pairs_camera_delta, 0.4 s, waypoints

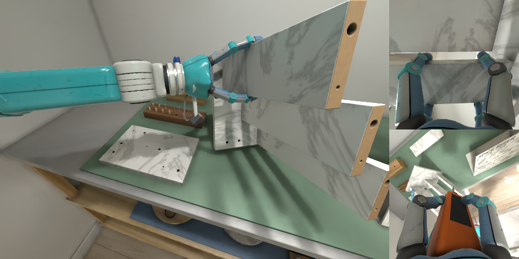R 308 -279 74, -3 74 67, -1 67 -74, 38, tips 0 -28 121, 26 0 122, 0 23 122, -25 0 122. L 99 -118 309, 98 -14 16, -8 44 89, 117, tips 0 62 124, 59 0 124, 0 -68 123, -66 0 124. Base. Head 16 41. Camera 382, 0 -75 -66

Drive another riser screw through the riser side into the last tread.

R: position x=-1 y=+0 z=-2 rotation rx=+0.4 ry=+0.0 rz=+0.0 grip=-14 thumb thumb_x=+0 thumb_y=+36 thumb_z=-25 index index_x=-47 index_y=+0 index_z=-43 middle middle_x=+0 middle_y=-45 middle_z=-44 ring ring_x=+47 ring_y=+1 ring_z=-43 | L: position x=-8 y=+12 z=+24 rotation rx=-27.4 ry=+1.7 rz=-10.9 grip=-15 thumb thumb_x=+0 thumb_y=-53 thumb_z=-8 index index_x=-72 index_y=+6 index_z=-28 middle middle_x=+2 middle_y=+56 middle_z=-2 ring ring_x=+65 ring_y=+12 ring_z=-10 | base forward=+0 left=+0 turn_left=+0.0 | head pan=-0.1 tilt=+0.0
